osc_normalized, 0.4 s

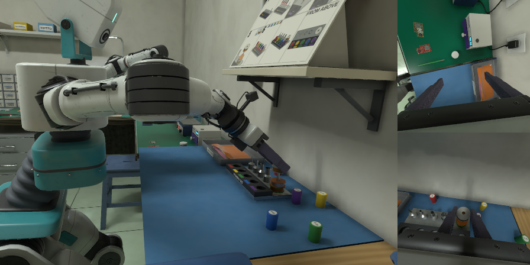R 589 -317 89, 76 -11 -64, -14 -99 0, 41. L 465 222 169, 37 -5 -93, 92 -13 37, 128. Base. Camera 111 -880 326, 37 91 -21, 93 -37 4

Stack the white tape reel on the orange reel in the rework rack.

[0.000, -0.001, -0.043, 0.000, 0.000, 0.000, 0.45, 0.000, 0.000, 0.000, 0.000, 0.000, 0.000, -1.00, 0.000, 0.000, 0.000]
